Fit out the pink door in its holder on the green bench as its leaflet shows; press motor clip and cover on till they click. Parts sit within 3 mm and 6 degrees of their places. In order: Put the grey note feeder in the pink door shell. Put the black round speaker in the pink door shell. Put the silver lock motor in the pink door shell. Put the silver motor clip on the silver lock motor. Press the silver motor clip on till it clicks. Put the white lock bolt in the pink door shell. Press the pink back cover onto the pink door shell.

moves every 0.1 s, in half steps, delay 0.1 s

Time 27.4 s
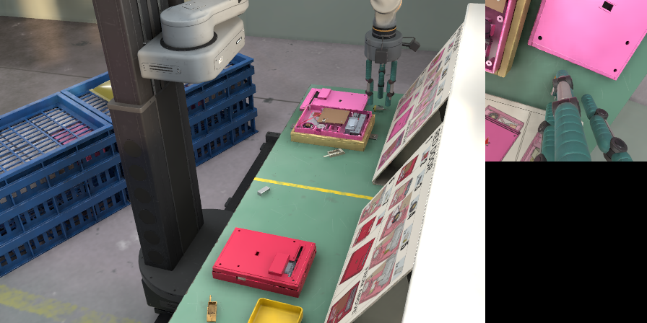C535 R585718631500600500430500571041e546601639

R498510501
hold
hold
R502500499500500500484
hold
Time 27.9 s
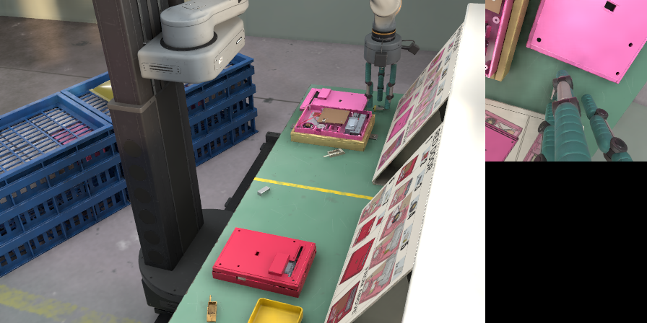C535 R585720631500600500430500571041e546603639

R500500500
hold
hold
hold
hold
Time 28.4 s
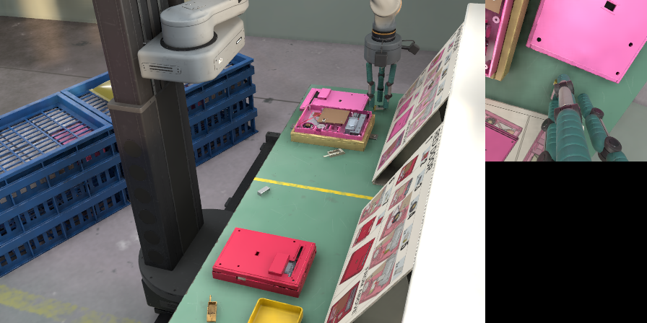C535 R585720631500600500430500571030e546603639

hold
R499486498500498500500
R497470497500496500500
R488450489500488500500e475468499
R477436479501476502500e467454493
R458442462501458502500
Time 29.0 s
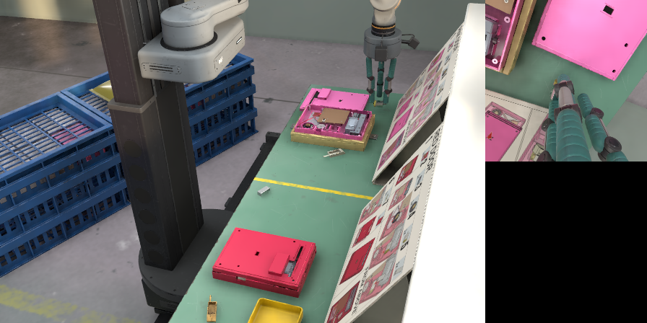C535 R584715630501600500426501568030e543598639

R441460446501440502500
R431480434501428502500
R426494430501424502500
R423502428501422502500
R426502430498420501500
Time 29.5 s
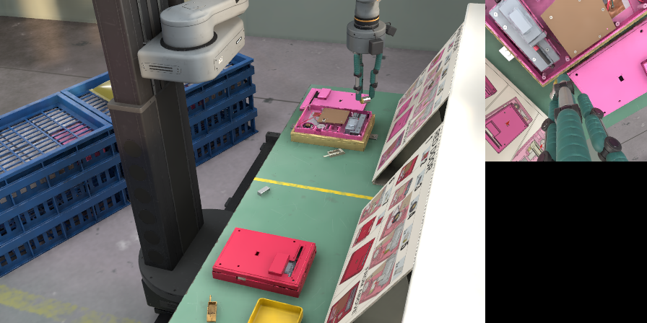C535 R569705616501600500402501518030e533586630

R426500431498422501500
R429502435499424502500
R440506444501436502500
R452510455501450502500
R469514471501466502500
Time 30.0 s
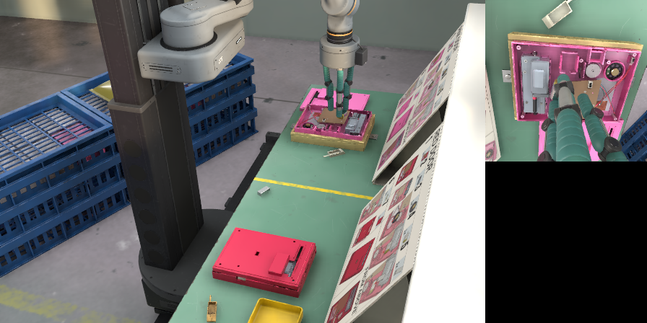C535 R550706598501600500413501451030e526581616

R483514484499480502500
R494510493498492501500
R498504499
hold
hold
